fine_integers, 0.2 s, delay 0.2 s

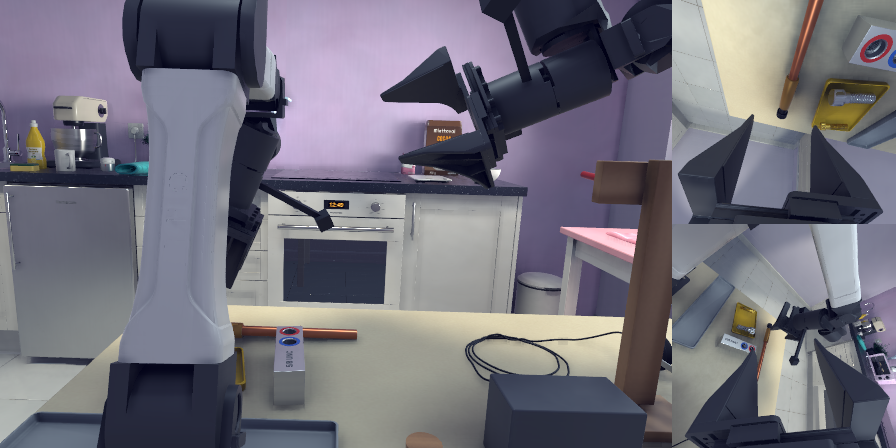R 283 135 303, 23 89 -40, 54 22 81, 75. L 425 339 100, 2 40 -92, -100 -5 -4, 75. Camera -198 197 288, 98 0 -19, 1 -100 3
28299,13491,30310,-9224,-23548,-16423,7468,42451,33927,10010,-20421,19259,3840,7489

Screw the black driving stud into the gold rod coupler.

28294,13513,30331,-9213,-23535,-16453,7468,41984,33911,10004,-20460,19375,4048,7462
